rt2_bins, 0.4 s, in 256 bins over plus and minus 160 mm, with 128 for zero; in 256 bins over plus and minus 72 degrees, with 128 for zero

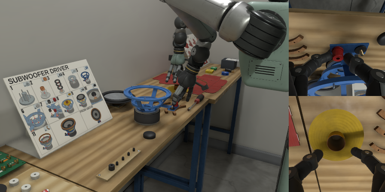R 531 -383 964, -1 0 -100, 0 100 0, 48, tips 0 -34 145, 23 103 129, 0 32 147, -23 99 132. L 396 -30 964, 35 6 -94, 2 100 8, 18, tips 0 21 144, 23 -86 141, 0 -16 146, -23 -85 142. Base. Camera -15 1076 1380, 43 -84 -32, -88 -47 3

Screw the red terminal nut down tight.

0 128 128 128 128 128 128 158 128 128 128 128 128 128 128 128 128 128 128 128 128 127 128 128 128 163 219 128 128 128 128 128 128 128 128 128 128 128 128 128 128 128
